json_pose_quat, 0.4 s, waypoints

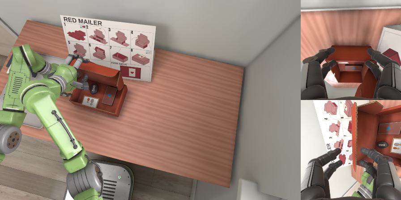R 590 -4 279, 72 -9 -69, -68 9 -73, 47, tips 18 -32 146, 18 32 146, -18 31 147, -18 -31 146. L 577 115 78, -5 -35 -93, 99 -14 0, 80, tips 19 48 146, 18 -48 147, -18 -47 146, -18 49 146. Base. Camera 289 -316 981, 29 4 -96, 15 -99 1
{"right": {"position": [0.590, -0.004, 0.279], "rotation": [0.263, -0.606, 0.690, -0.296], "gripper": 0.047, "thumb": [0.018, -0.032, 0.146], "index": [0.018, 0.032, 0.146], "middle": [-0.018, 0.031, 0.147], "ring": [-0.018, -0.031, 0.146]}, "left": {"position": [0.577, 0.115, 0.078], "rotation": [0.120, 0.742, 0.646, -0.135], "gripper": 0.080, "thumb": [0.019, 0.048, 0.146], "index": [0.018, -0.048, 0.147], "middle": [-0.018, -0.047, 0.146], "ring": [-0.018, 0.049, 0.146]}, "base": [0.000, 0.000, 0.000]}

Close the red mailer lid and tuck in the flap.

{"right": {"position": [0.638, 0.009, 0.283], "rotation": [0.107, -0.651, 0.742, -0.121], "gripper": 0.048, "index": [0.018, 0.032, 0.147], "middle": [-0.018, 0.032, 0.147], "ring": [-0.018, -0.032, 0.146]}, "left": {"position": [0.577, 0.115, 0.064], "rotation": [0.110, 0.739, 0.651, -0.133], "gripper": 0.081, "middle": [-0.018, -0.039, 0.147], "ring": [-0.018, 0.052, 0.147]}}
